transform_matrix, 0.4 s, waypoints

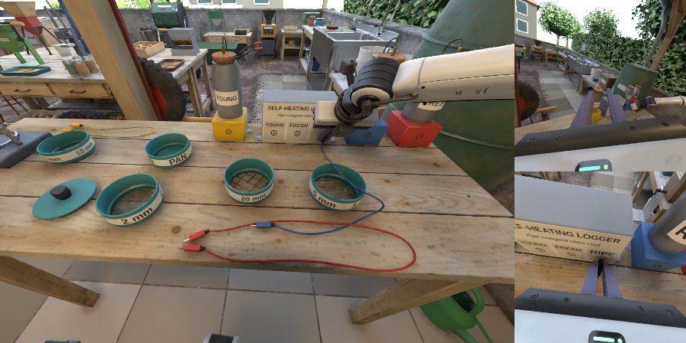R 644 -138 911, 62 4 -78, 6 -100 0, 12. L 423 394 1248, 80 -59 -10, -51 -76 41, 30. Base. Camera 149 9 1217, 72 8 -69, 11 -99 0
right matrix: 0.780 0.058 0.623 0.644 0.045 -0.998 0.037 -0.138 0.624 0.000 -0.781 0.911; gripper: 0.012
left matrix: 0.313 -0.507 0.803 0.423 0.280 -0.759 -0.588 0.394 0.908 0.409 -0.095 1.248; gripper: 0.030
base: 0.000 0.000 0.000

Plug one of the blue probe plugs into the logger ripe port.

right matrix: 0.765 0.058 0.641 0.660 0.044 -0.998 0.038 -0.137 0.642 -0.001 -0.766 0.913; gripper: 0.000
left matrix: 0.315 -0.506 0.803 0.425 0.280 -0.758 -0.588 0.394 0.907 0.410 -0.097 1.247
